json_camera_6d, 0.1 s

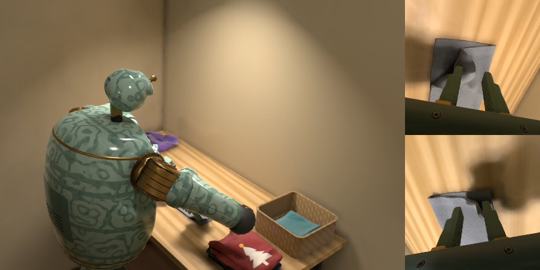R -5 311 1696, 26 72 65, -70 60 -39, 30. L -135 208 1849, 36 65 67, 67 -68 30, 30. Base. Camera 1041, 6 -91 -42
{"right": {"position": [-0.005, 0.311, 1.696], "rotation": [0.664, 0.354, -0.659, -0.702, 0.598, -0.386], "gripper": 0.030}, "left": {"position": [-0.135, 0.208, 1.849], "rotation": [-0.648, -0.347, 0.677, 0.673, -0.678, 0.296], "gripper": 0.030}, "base": [0.000, 0.000, 0.000]}

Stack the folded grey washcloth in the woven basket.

{"right": {"position": [-0.006, 0.307, 1.692], "rotation": [0.664, 0.352, -0.660, -0.704, 0.592, -0.392], "gripper": 0.030}, "left": {"position": [-0.137, 0.205, 1.846], "rotation": [-0.648, -0.345, 0.678, 0.675, -0.673, 0.303], "gripper": 0.030}, "base": [0.000, 0.000, 0.000]}
